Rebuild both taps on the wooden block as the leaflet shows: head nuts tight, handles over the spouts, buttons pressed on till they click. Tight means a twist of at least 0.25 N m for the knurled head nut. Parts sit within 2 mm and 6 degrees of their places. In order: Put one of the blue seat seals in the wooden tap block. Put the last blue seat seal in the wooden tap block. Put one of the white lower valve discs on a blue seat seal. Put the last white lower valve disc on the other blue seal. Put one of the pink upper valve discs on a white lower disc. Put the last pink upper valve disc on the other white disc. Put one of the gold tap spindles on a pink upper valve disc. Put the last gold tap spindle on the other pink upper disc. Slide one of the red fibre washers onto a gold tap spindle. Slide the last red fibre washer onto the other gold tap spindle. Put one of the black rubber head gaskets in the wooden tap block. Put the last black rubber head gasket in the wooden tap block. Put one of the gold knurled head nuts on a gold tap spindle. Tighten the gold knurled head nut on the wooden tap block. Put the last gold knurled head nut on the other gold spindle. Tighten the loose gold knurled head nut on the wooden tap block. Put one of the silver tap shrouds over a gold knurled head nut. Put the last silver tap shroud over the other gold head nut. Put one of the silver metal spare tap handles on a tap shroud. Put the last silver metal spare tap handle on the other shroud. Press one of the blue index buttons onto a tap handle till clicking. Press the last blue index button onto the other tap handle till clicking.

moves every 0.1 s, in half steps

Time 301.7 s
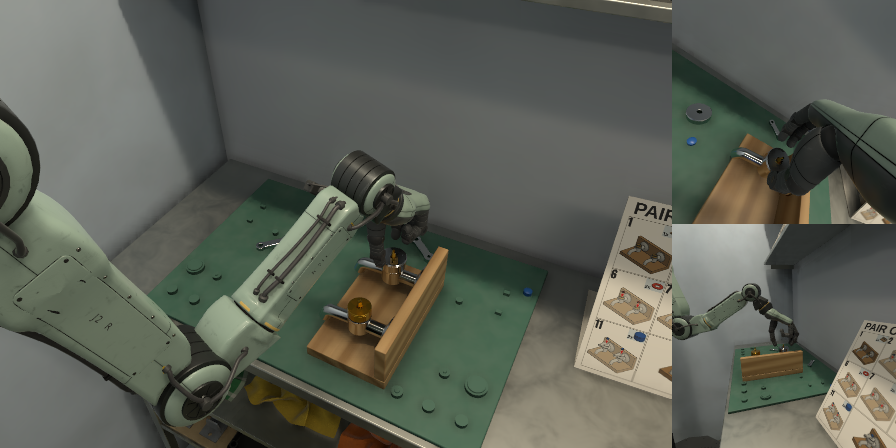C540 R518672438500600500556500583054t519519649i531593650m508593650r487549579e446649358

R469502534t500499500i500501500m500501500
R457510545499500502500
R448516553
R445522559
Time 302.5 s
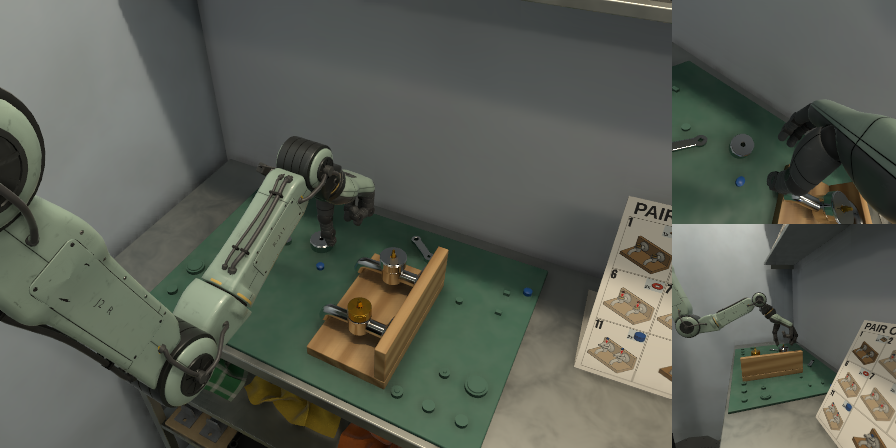C540 R495681462500600499556501583056t519519649i531593650m508594650r487549579e441649364

R456532546
R463528537
R473522529
R480518520
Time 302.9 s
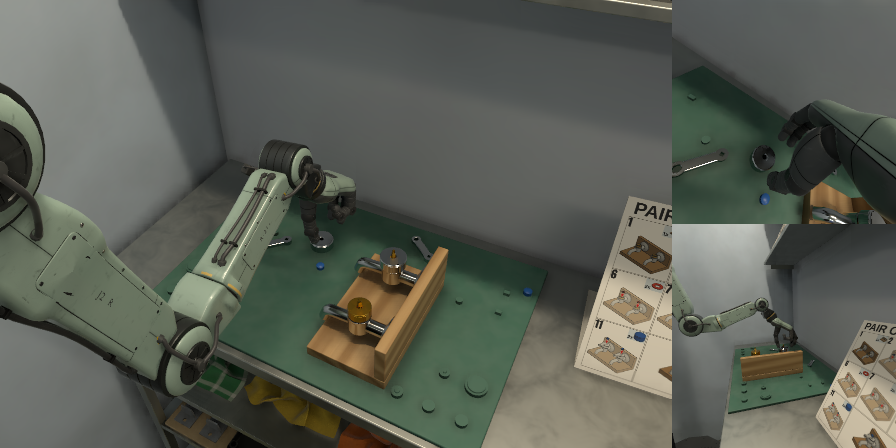C540 R488687470500600499556501583056t519519649i531593650m508594650r487549579e439648367

R487512512
R493506505
R499502502
hold
hold
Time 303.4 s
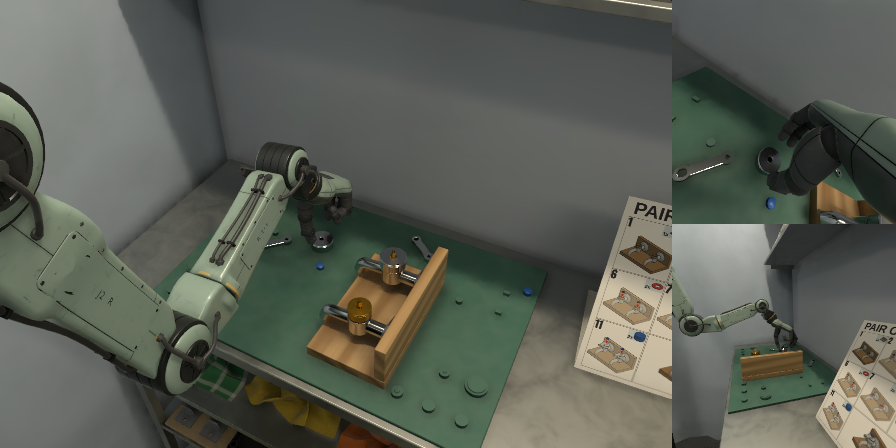C540 R486688471500600500556501583056t519518649i531593650m508594650r487549579e438648367

R499510502
R497522503
R496528502501498498500
R497530503
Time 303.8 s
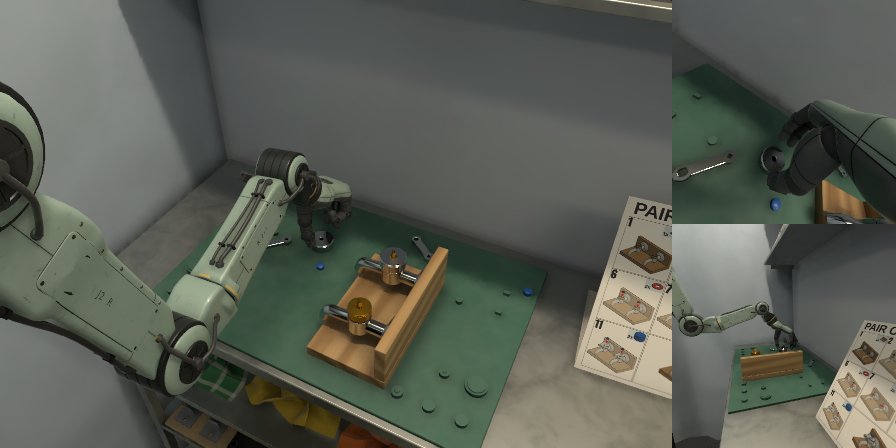C540 R486691472500600500556500583056t519519649i531593650m508594650r487549579e438648367

R499526502
R500520500
R500514500
R500508500
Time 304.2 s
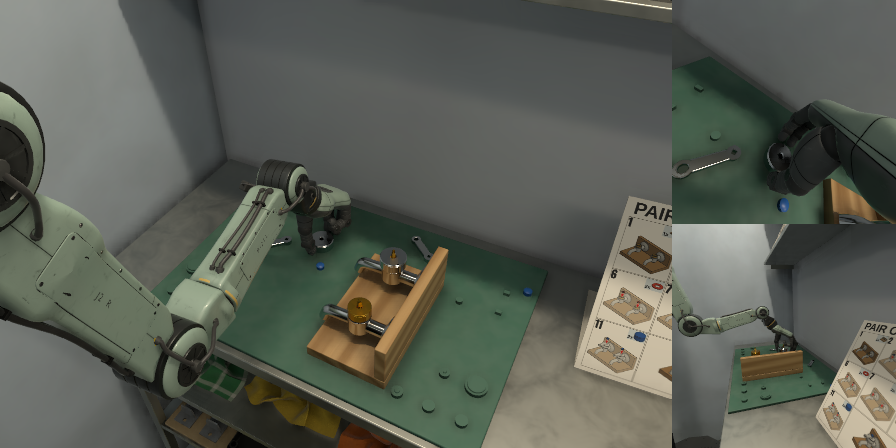C540 R486697472500600500555500583056t519518649i531593650m508594650r487549579e438649366

R500504500
hold
hold
Rt500502500i500498500m500498500
Rt500505500i500495500m500495500
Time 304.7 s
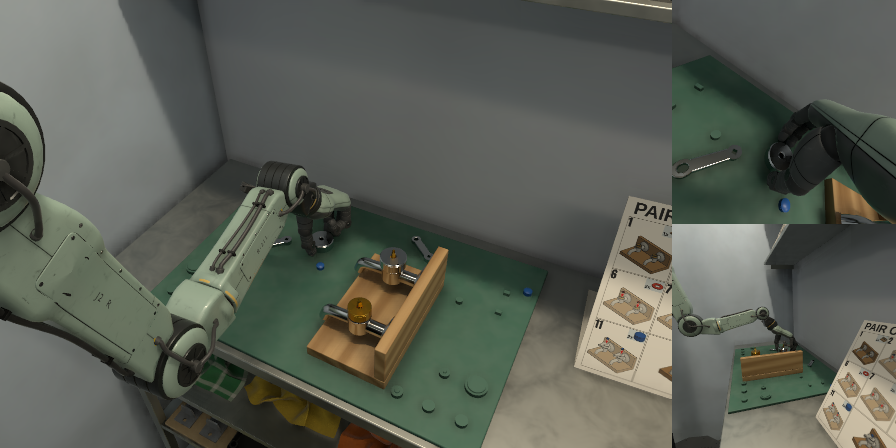C540 R486698472500600500555500583055t519519649i531593650m508593650r487549579e438649366

Rt500505500m500495500
Rt500505500i500495500m500495500
Rt500504500i500495500m500495500
Rt500504500i500495500m500495500
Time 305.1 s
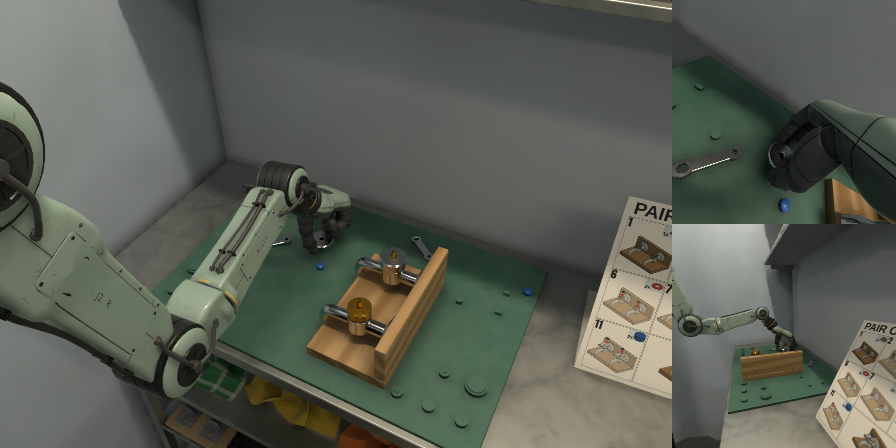C540 R486698472500600500555500583043t519524649i531587650m508586650r487549579e438649366

Rt500499500i500501500m500495500
Rt501504499i500499499m500499499
Rt501509498i499497499m500498498r500500497
R500496500t501514498i499494499m500496498
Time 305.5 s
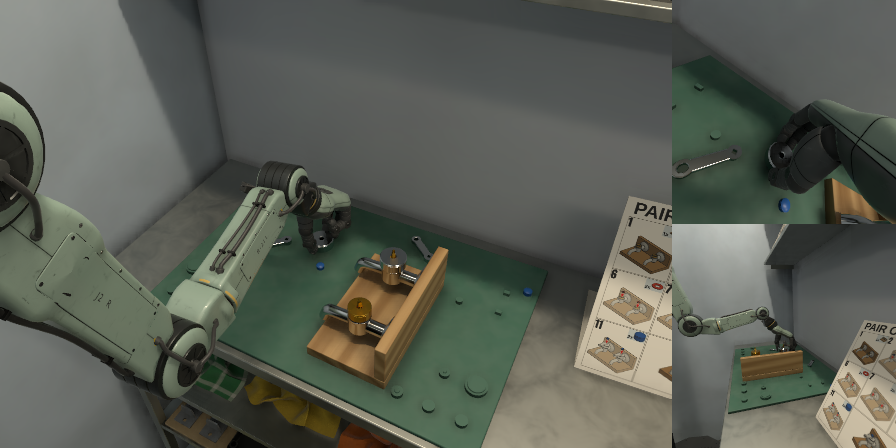C540 R486698472500600500555500583042t520525648i531587650m508586650r487549579e438649366

R500490500t501511498r500500496
R500486500m500495499r500500497
R498484499t500510498r500500497
Rr500500497
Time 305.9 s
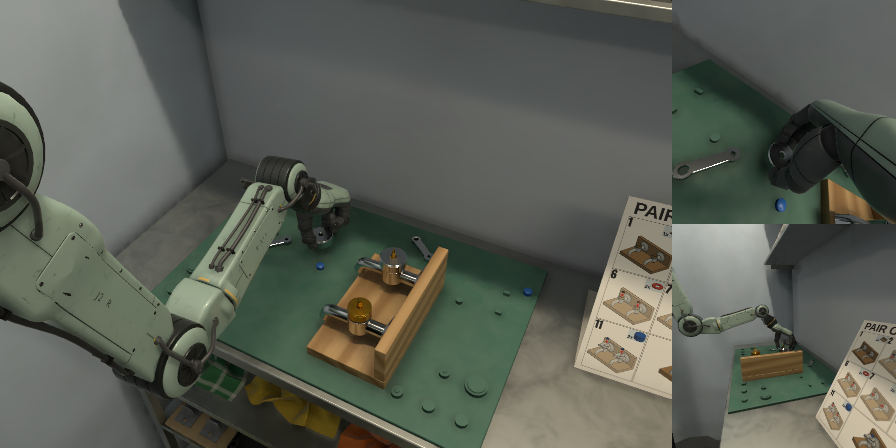C540 R486695472500600500555500583041t519525648i531586650m508585650r487549574e438648366

R500496500
Rr500501497
hold
R500498500r500501497
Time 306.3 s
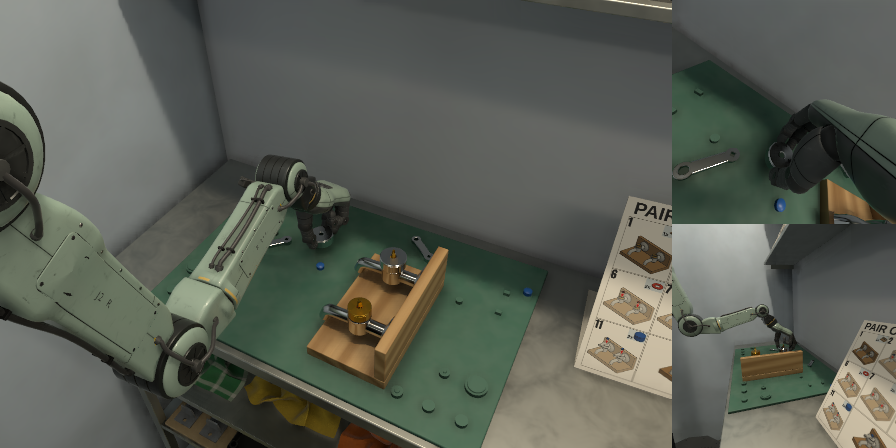C540 R486694472500600500555500583041t519525648i531586650m508585650r487550570e438648366

R500492500
R501480498r500501498
R502466494
R503450487
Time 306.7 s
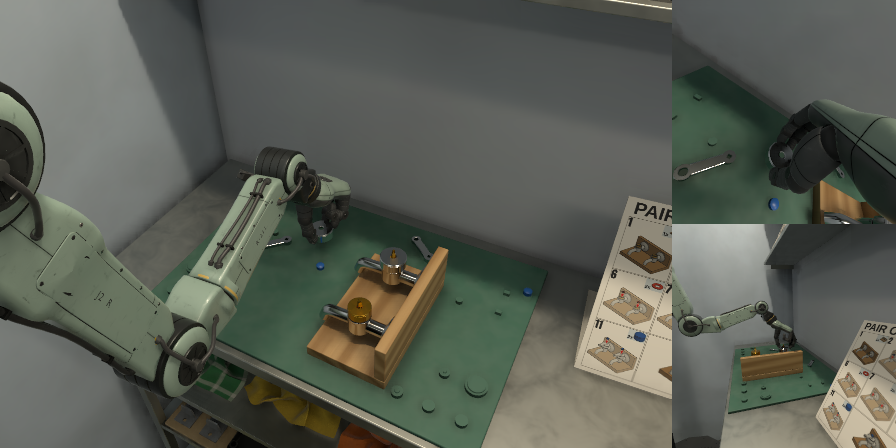C540 R486689471500600500555500583041t519525648i531586650m508585650r487551568e438648367

R508440472
R512432455
R516432438
R522438424499500502500
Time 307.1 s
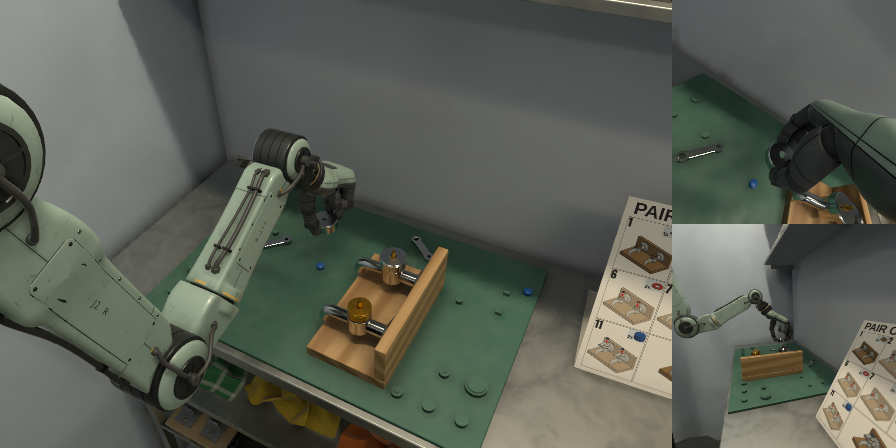C540 R489674460501600501555499583041t519525648i531586650m508585650r487551568e438649363

R523446417
R525454411
R525460409
R526468407
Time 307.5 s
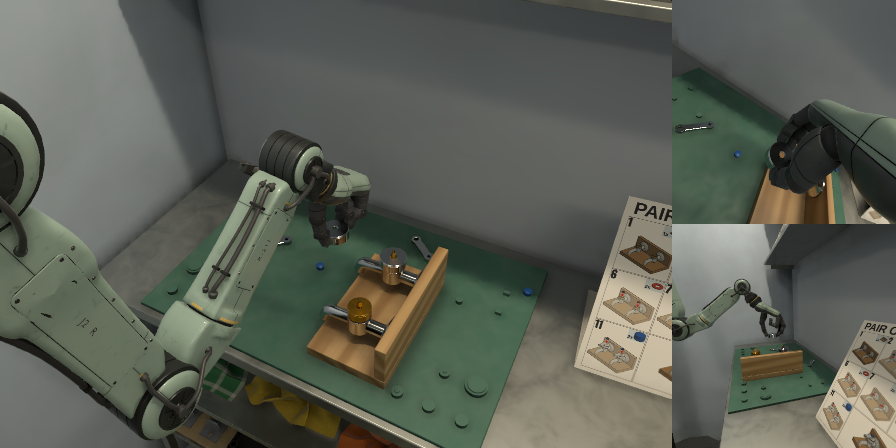C540 R494664441500600501555499583041t519525648i531586650m508585650r487551568e437651355

R527476403
R527484403
R525496409497502500500
R523508417
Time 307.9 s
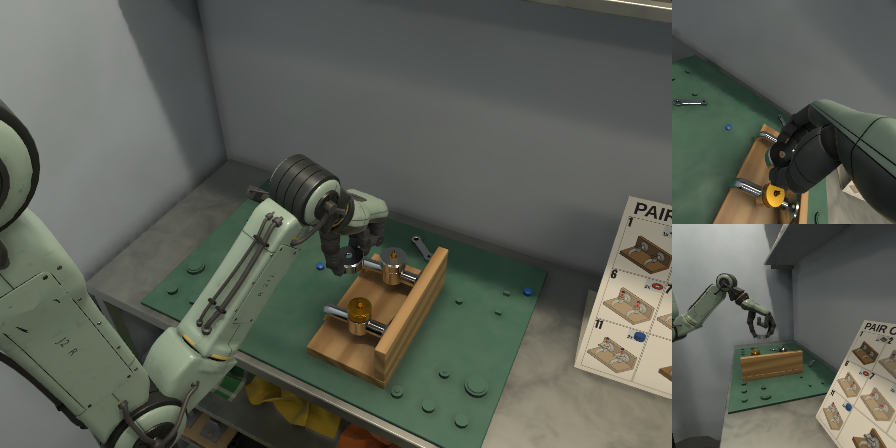C540 R500661420500600501556499583041t519525648i531586650m508585650r487551568e434652347

R519516435
R514520449
R511520465499500502500
R505516478
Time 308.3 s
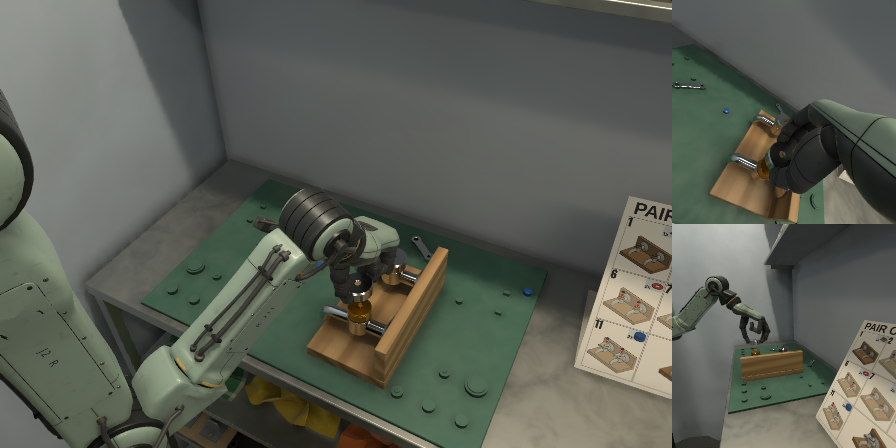C540 R503665410499600501556500583041t519525648i531586650m508585650r487551568e429653342

R503512490
R500508497
hold
R499502502498500499500
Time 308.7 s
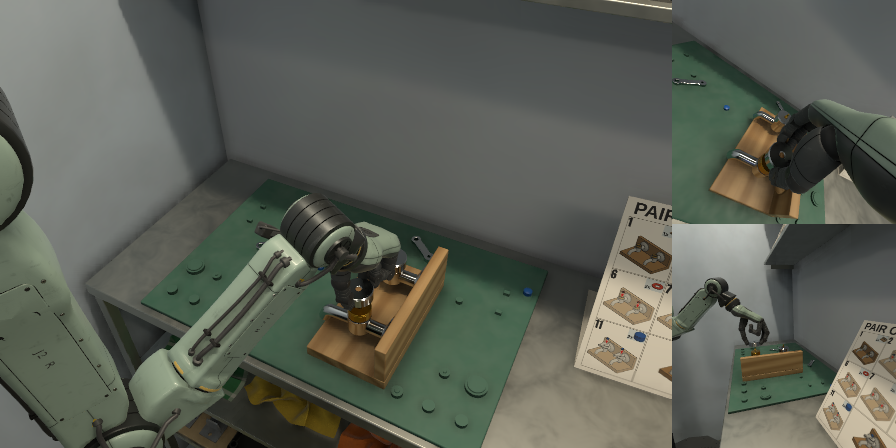C540 R503667409500600500556500583041t519525648i531586650m508585650r487551568e428653341

hold
hold
R500504500
R500508500
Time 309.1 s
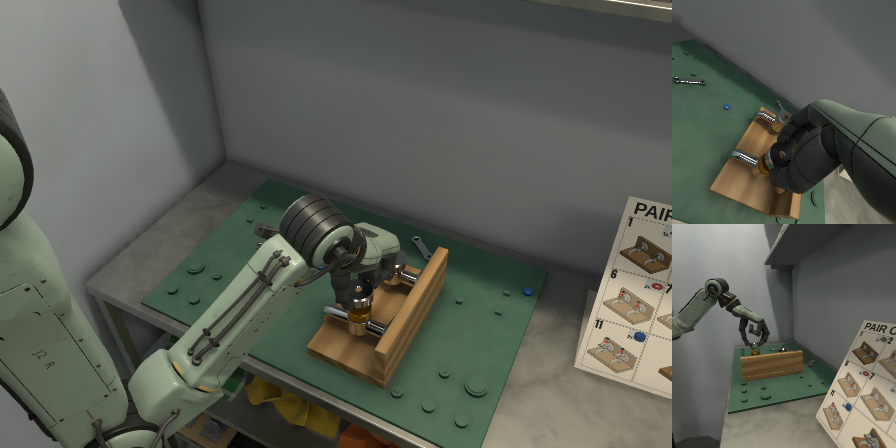C540 R503667409500600500556500583041t519525648i531586650m508585650r487551568e428653341

R500516500
R500522500
R500524500
R501526498
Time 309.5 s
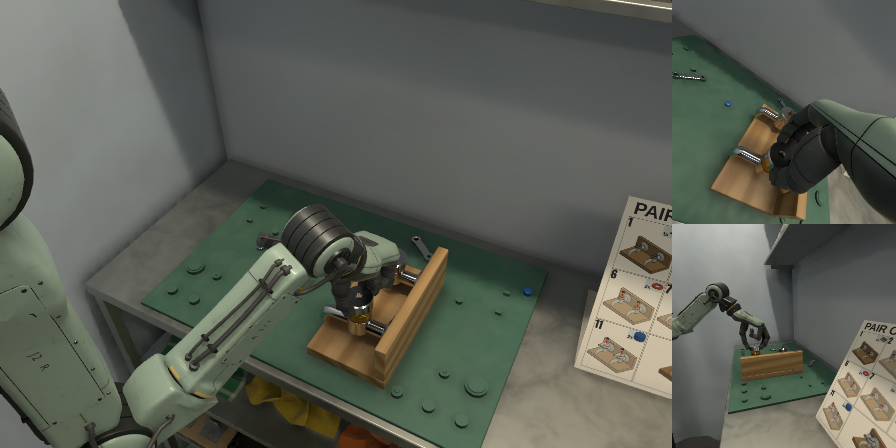C540 R503672409500600500556500583041t519525648i531586650m508585650r487551568e426653340

R500524500
R500518500
R500514500
R500508500t501508499i500496499m500496499r500501500
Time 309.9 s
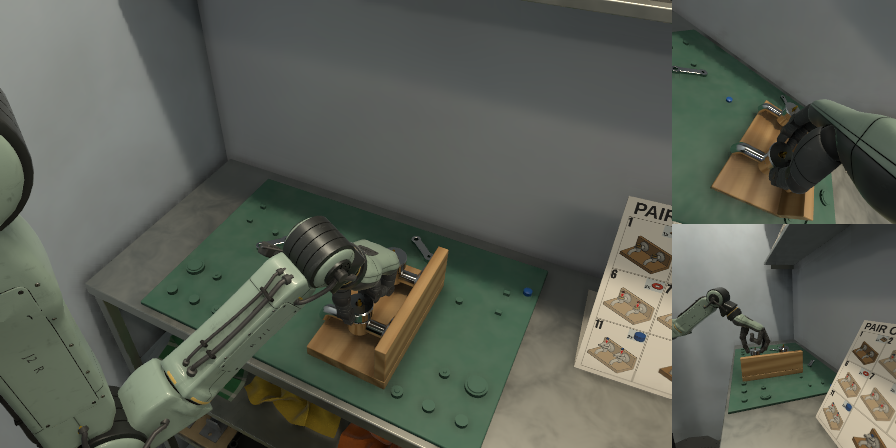C540 R503676409500600500556500583041t519525648i531586650m508585650r487551568e424653339

R500504500t500503500i500498500m500499500r500501500
R500504500t500499500i500501500m500501500r500499500
Rr500499500
Rt500499500i500501500m500501500
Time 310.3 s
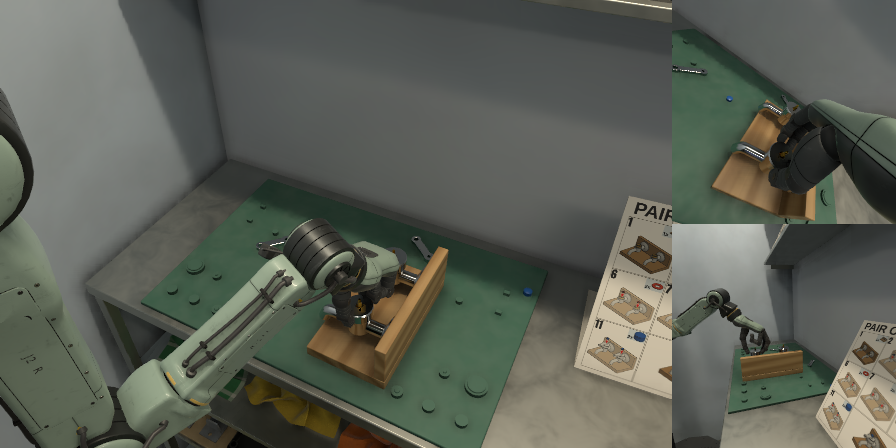C540 R503677409500600500556500583044t519524648i531588650m508587650r487551568e424653338

Ri500501500m500501500
R500498500t500497500i500503500m500503500
R500494500t500496500i500504500m500504500
R500488500t500497500m500504500r500499502
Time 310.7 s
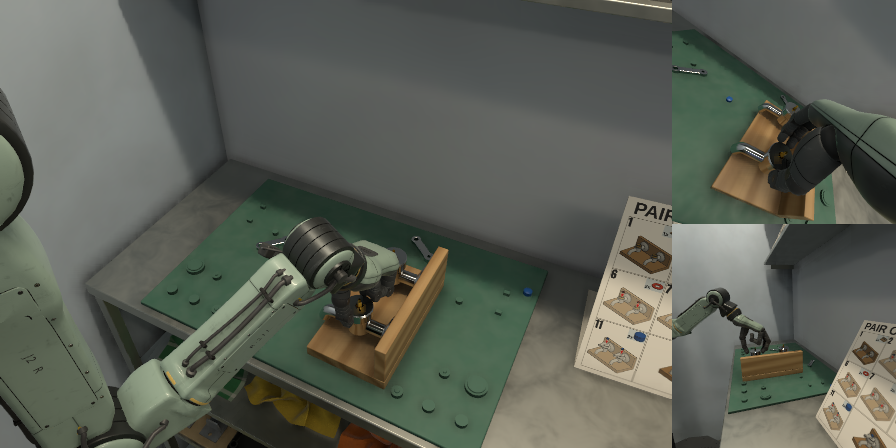C540 R503676409500600500556500583051t519520649i531591650m508590650r487551568e424653339

R500484500m500503500r500499506
R500484500i500501500r500499506
R500490500t501500500r500499507
Rr500499506
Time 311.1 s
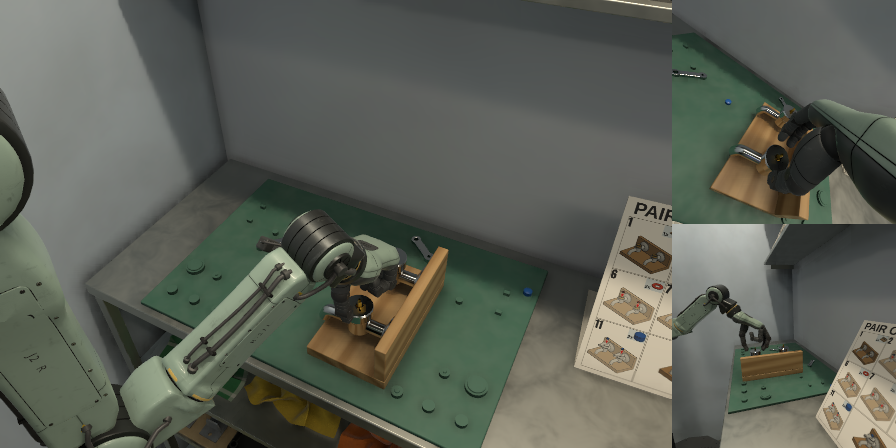C540 R503673409500600500556500583053t519520649i531592650m508593650r487549575e425653339

hold
Rr500500502
R500498500r500500501
R500490500
R502480501500502500500
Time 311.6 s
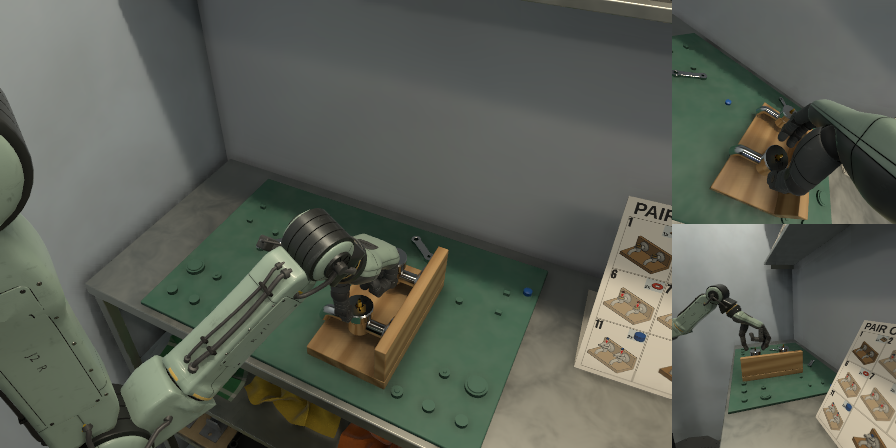C540 R503673409500600500556500583053t519520648i531592650m508593650r487548579e426653340

R505470510500508500500
R511466517500514500500
R520470530500520500500
R526478538500522500500
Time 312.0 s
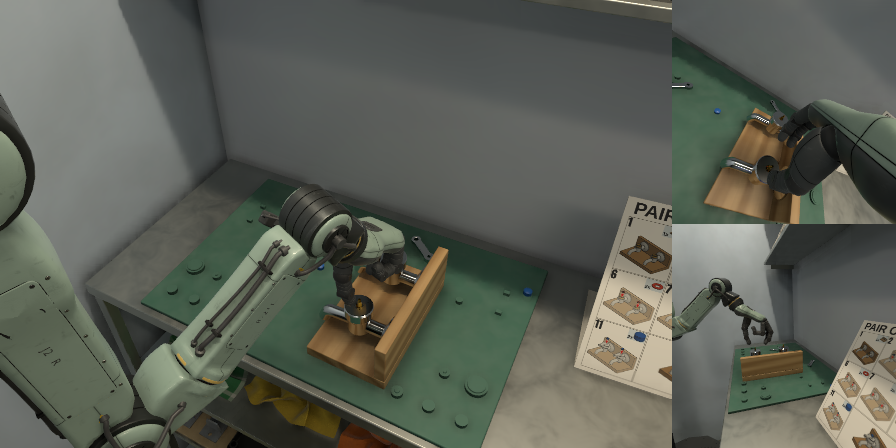C540 R505666412500600500562500578053t519520648i531592650m508593650r487548579e431653343

R526488538500520500500
R523496532500516500500
R516500524501510498500
R511502517501506498500
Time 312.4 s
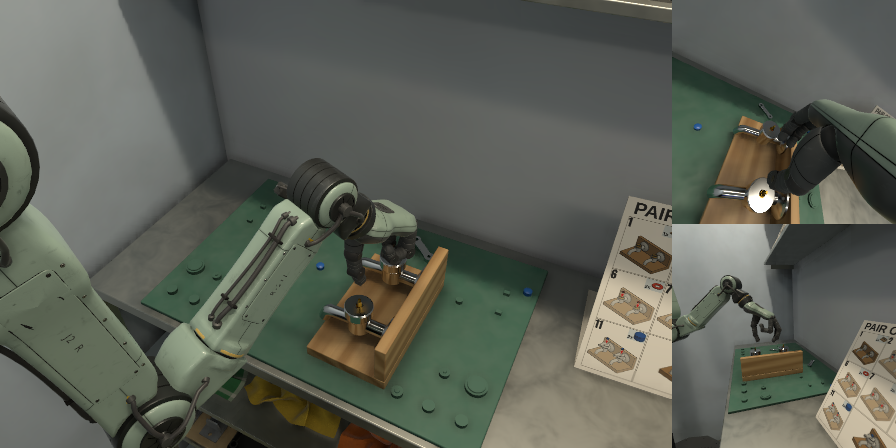C540 R511664420500600500573500568053t519520648i531592650m508593650r487548579e436652348

hold
R502502501
hold
hold
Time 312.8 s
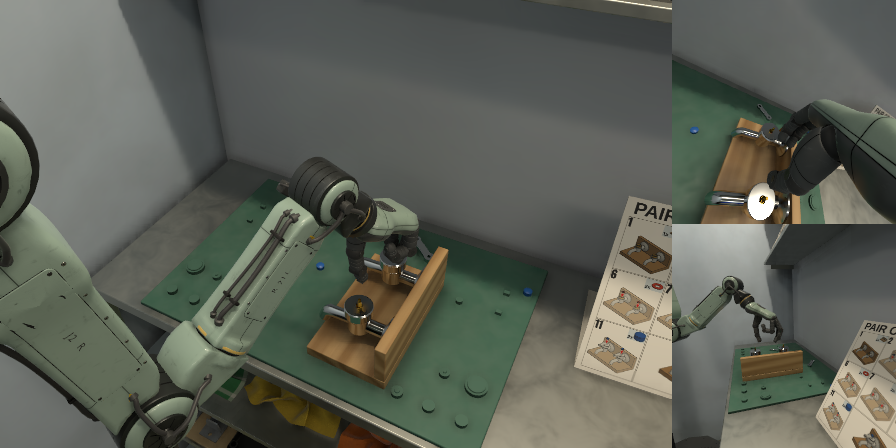C540 R512665421500600500574500567053t519520648i531592650m508593650r487548579e437652349

hold
Rt500496501i499505501m499495498
Rt500486502i496516502m498476485
Rt500477501i494522501m498467466
Rt501477499i491524498m500469451
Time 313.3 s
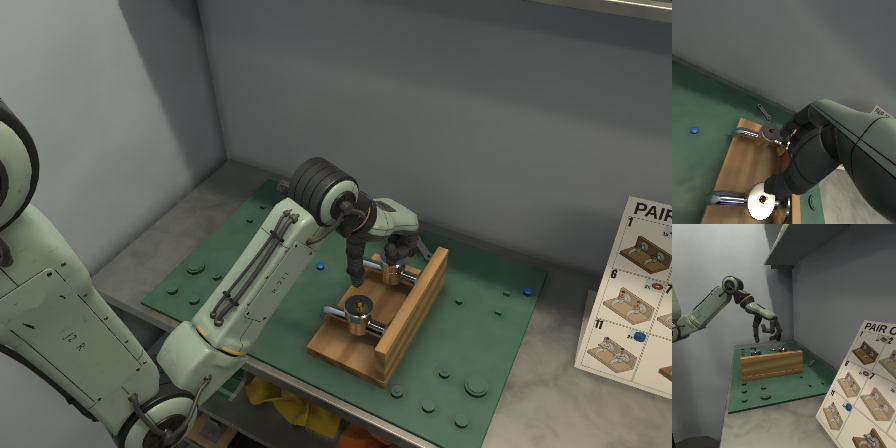C540 R512665421500600500574500567063t519505650i527609652m507567632r487548579e436652349

Rt500482497i493516497m501485460
Rm501495482
Ri498502499m501500491
hold
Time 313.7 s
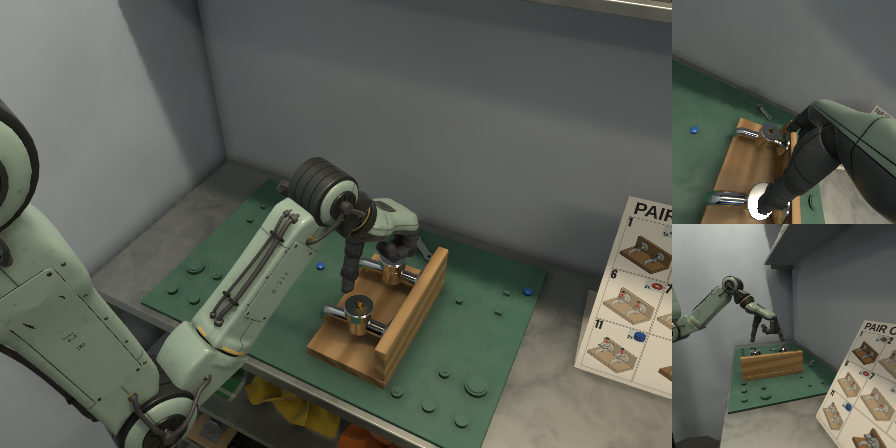C540 R512665421500600500574500567081t519488648i520623649m508552593r487548579e436652349

Rt500502500i499499500
R502494504t500508501i500497501
R505484507t500511501i500494500
R513476519500502500500t500511501i500493500
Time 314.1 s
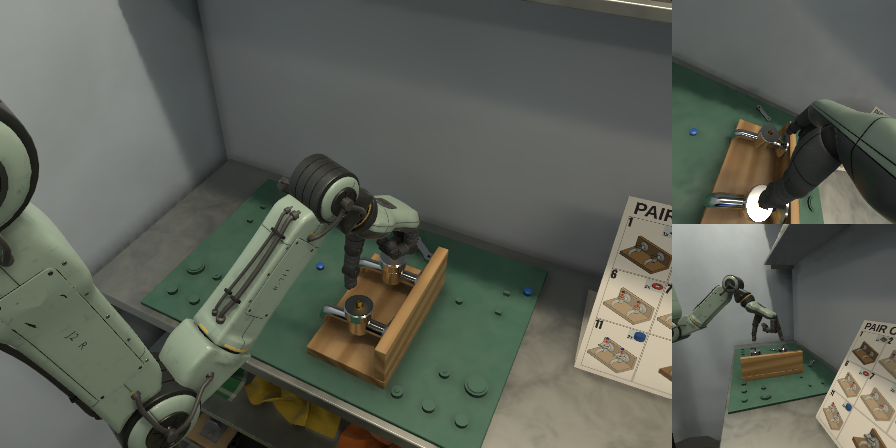C540 R512664422500600500574500567073t519493648i519619650m508553589r487548579e438652350

R521472534499506502500t500511500i500491499
R533476554499510502500t500511500i500491500
R544482572500512500500t500509498i500490500
R552496581501514498500t500510492i500490494
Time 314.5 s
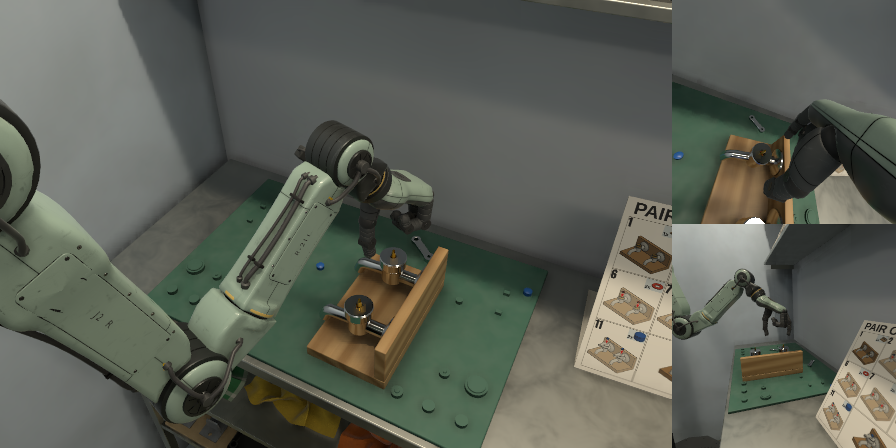C540 R519658433499600500578501562051t520509648i520605650m508553589r487548579e448648361

R552514584501518498500t501511484i500490488
R551536579500520500500t502510482i502491484
R547554574501520498500t502506488i502492487
R539570565503518497500t501506496i502491493
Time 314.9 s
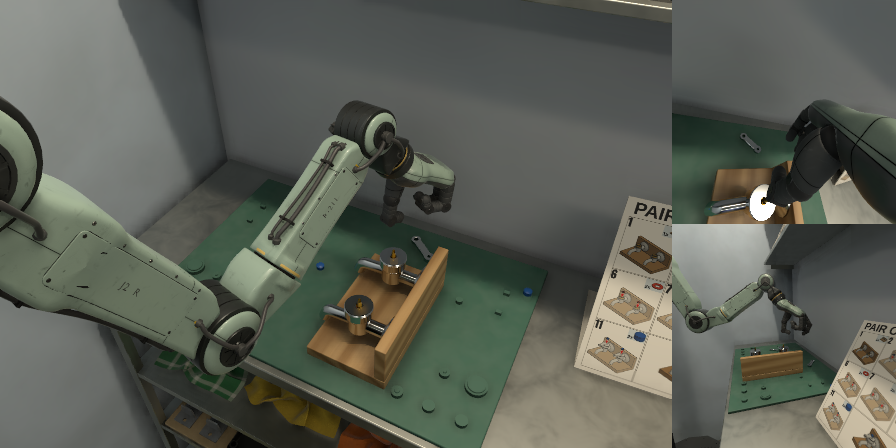C540 R531665451499600499587502550030t522522630i521590633m508553589r487548579e455642373

R533582554503518497500t500508499i501491497
R528586542501518498500t500510500i501490500
R523584532501514498500i501495500
R515576523503510497500i501495500
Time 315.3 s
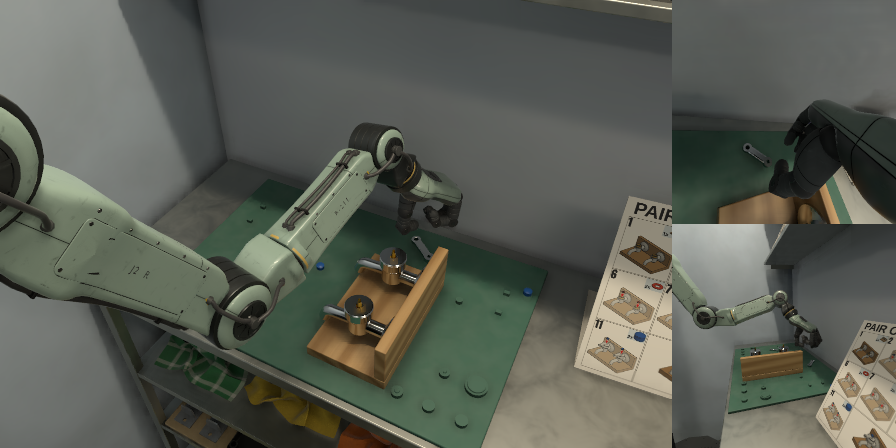C540 R537683461498600499592502539014t522533629i523580631m508553589r487548579e458639380

R508564515503506497500t501505500i501496500
R505548510t500497499i500496499
R503532505501502498500t501503497i501491496m500500497r500500497
R502520501t500499500i500499500m500500501r500500501
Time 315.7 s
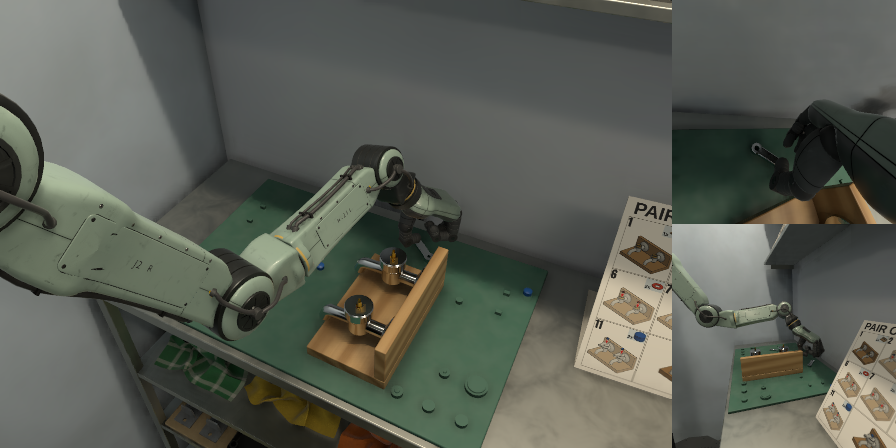C540 R539694464499600500593501536010t522534628i524574629m508553588r487548579e459638382

Rt500503501m500500501r500500501
Rt500501500i500501501r500500501
Rt501506498i501494498m500500497r500500497
Rt500501500i500501500m500500501r500500501
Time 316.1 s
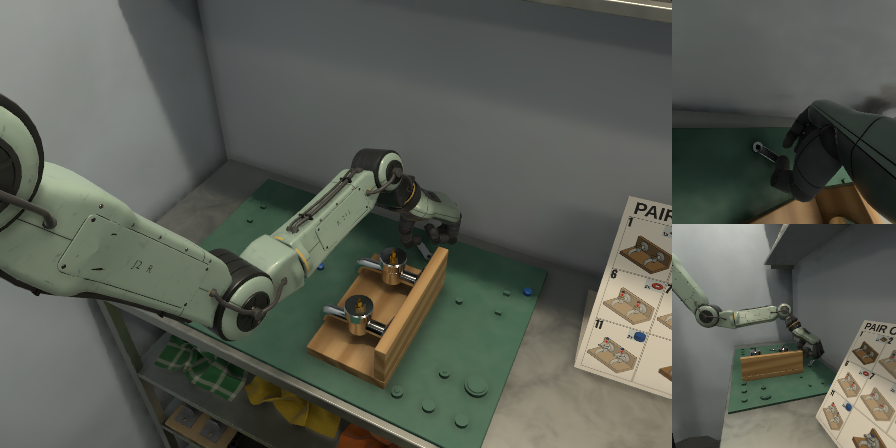C540 R539695464499600500593501536005t523538628i524572629m508553588r487548579e459638381

R500506500i499503501m500500501r500500501
R501514498
R501522498498502499500
R501528498
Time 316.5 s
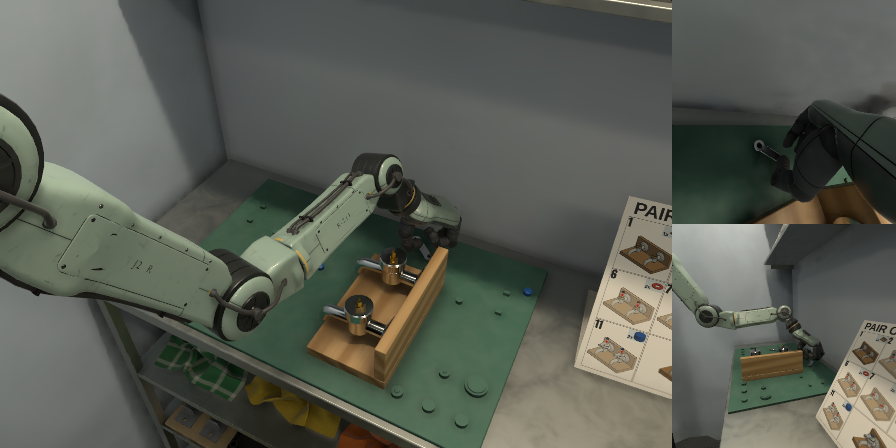C540 R539698464500600500594500535007t523538628i524575630m508553589r487548580e459638381

R500526500501500498500
R500520500
R500514500
R500510500
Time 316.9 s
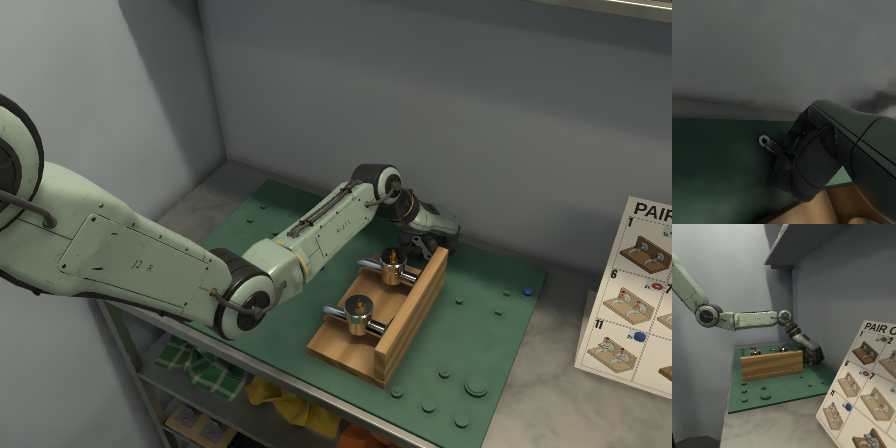C540 R539703464500600500594500535007t523538628i524575630m508553589r487548580e459638382

hold
R500502500
Rt499503500i500498500
Rt500505500i501495500
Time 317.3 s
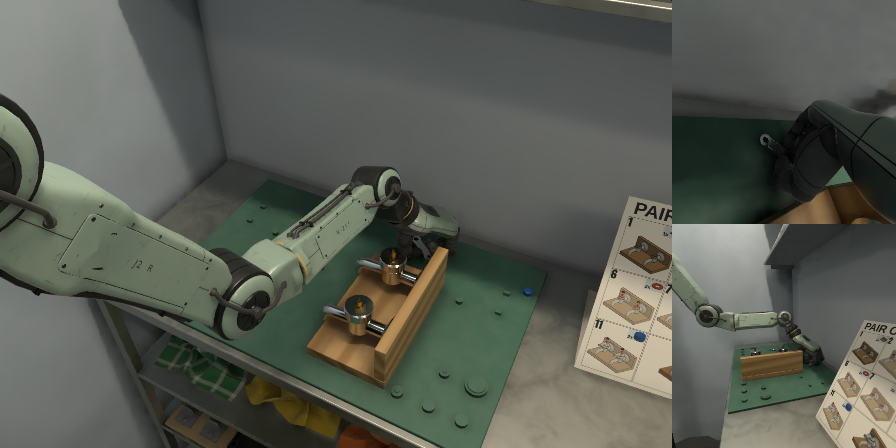C540 R539704464500600500594500535006t522538629i524574630m508553589r487548580e459638382

Rt500501500
Rt500499500i500498500
Rt500501499i500498499m500500499
Rt501505497i501496497m500500496r500500497
Rt501508497i501494497r500500496
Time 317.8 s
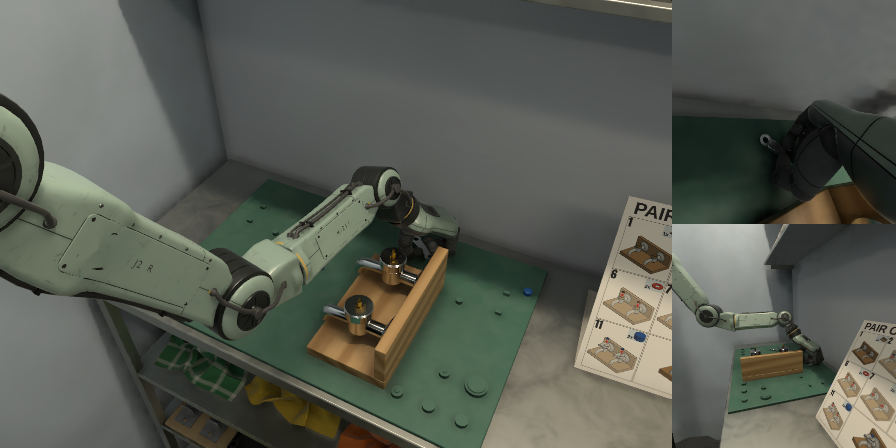C540 R539704464500600500594500535003t522540628i524571630m508553587r487548578e459638382

Rt501507497m500500496
R500498500m500500496r500500497
R500494500i501493497m500500496r500500497
R500488500m500500496r500500497
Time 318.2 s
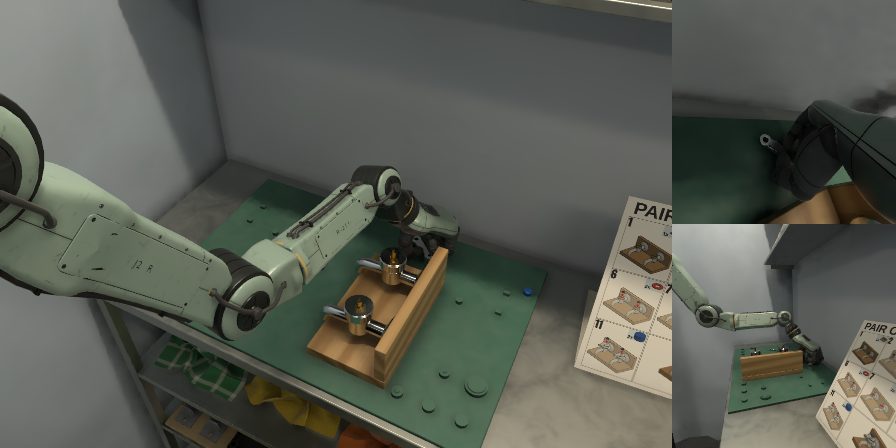C540 R539703464500600500594500535002t522541628i524571630m508553582r487548574e459638381

R500484500t500507498m500500496r500501497
R500484500m500500496r500501497
R500490500
R500496500m500501497r500501497
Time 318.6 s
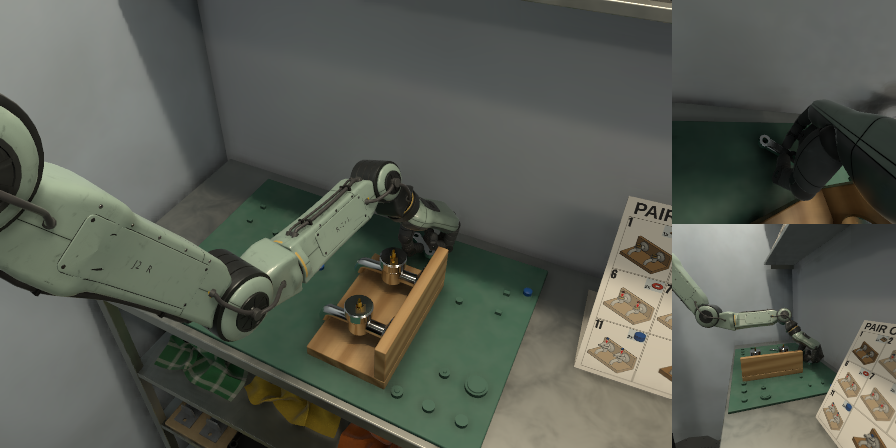C540 R539700464500600500594500535002t522541628i524571631m508553577r487549570e459638381

hold
hold
R500490500t501506497r500502499
R500480500
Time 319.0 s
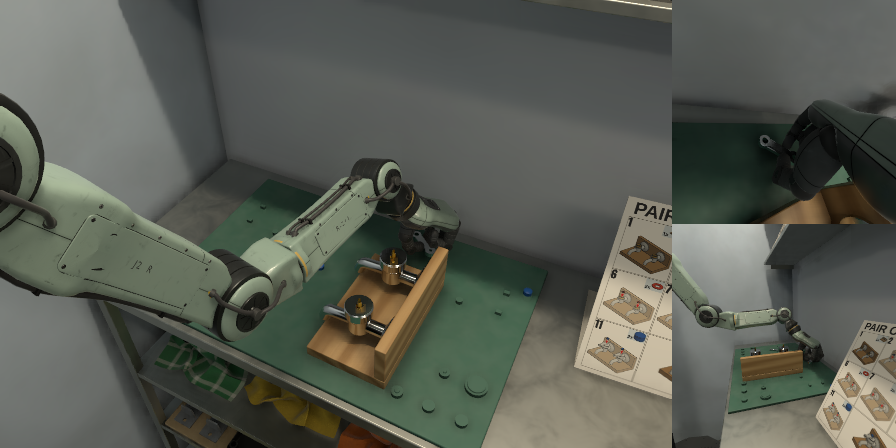C540 R539699464501600500594499535002t522541628i524571631m508554576r487551568e459638381

R498468499499496502500
R497456495500488503500
R492444491502480504500
R487440484502476504500
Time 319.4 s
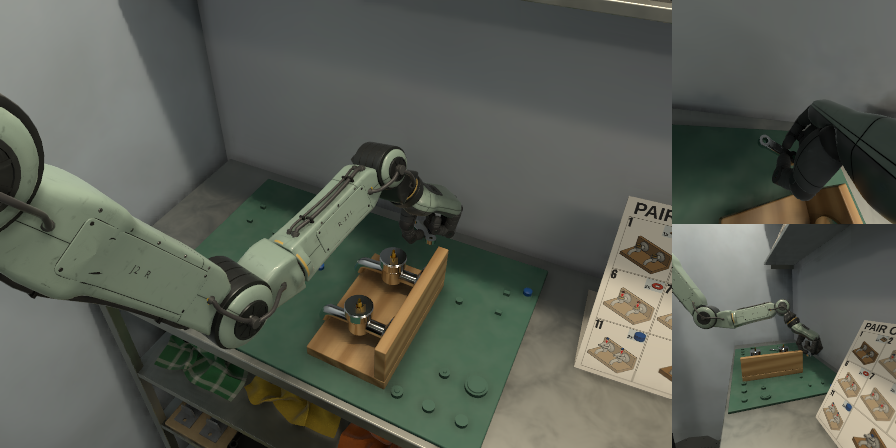C540 R538688462499600501589501545002t522541628i524571631m508554576r487552568e458639379

R480442478502472504500
R475446474502468507500
R471452470502468507500
R470456467502468507500
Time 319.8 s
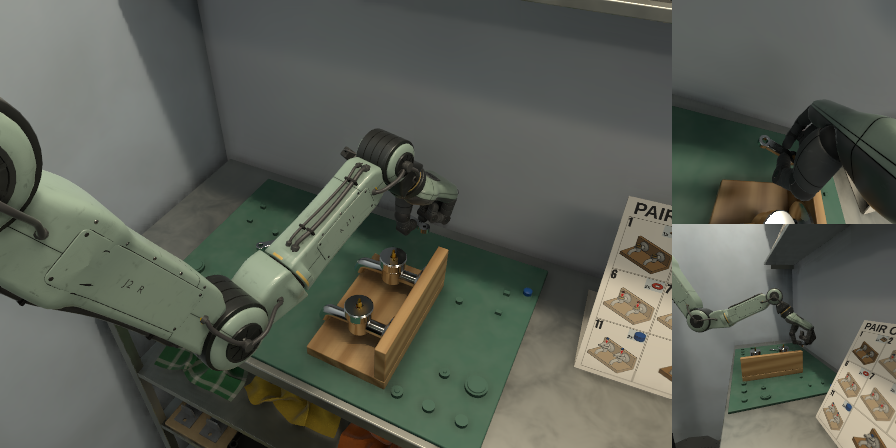C540 R532677456495600502576502565002t522541628i524571631m508554576r487552568e457642373

R466464463502468507500
R464466459503468505500
R460472458505470507500
R461476459502474507500
